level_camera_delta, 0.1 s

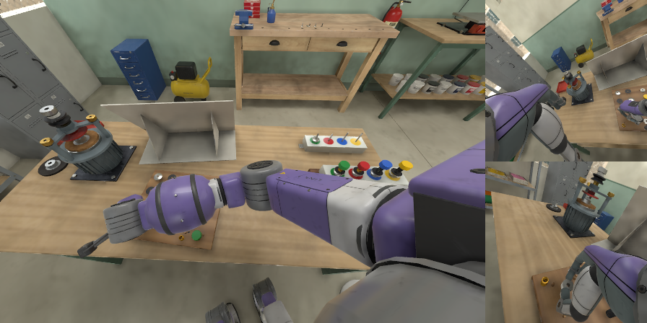R -333 521 156, -13 99 -10, -61 0 79, 8, tips 18 31 106, 18 62 108, 6 45 65, -10 42 58. L -456 137 8, 0 100 0, 41 0 -91, 96, tips 15 12 123, 21 -106 124, 4 -106 125, -12 -107 122. Base. Head -24 53. Camera 566, 0 80 60, 100 0 0

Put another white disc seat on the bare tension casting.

R518482511500500500492t500503498i501495498m500500500r500499501 L500500500 B500500500 E499500
